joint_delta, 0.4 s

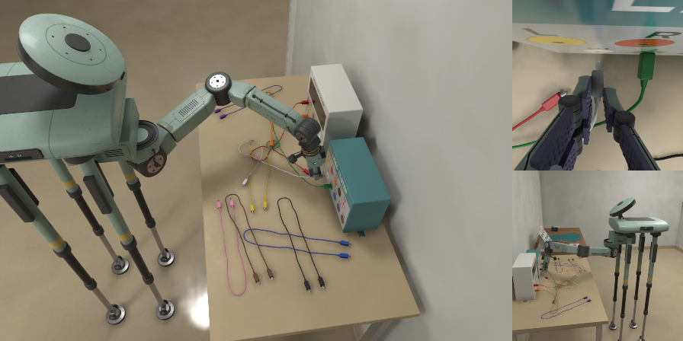R joints -43 105 94 91 -94 -77 -49, 833 -29 62, 24 0 -97, 1 -100 0, 12. Torso joints 608. Base. Camera 477 -896 1175, 9 63 -77, 99 -14 0

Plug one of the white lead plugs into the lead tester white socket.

R520493504464508498516488 B500500500
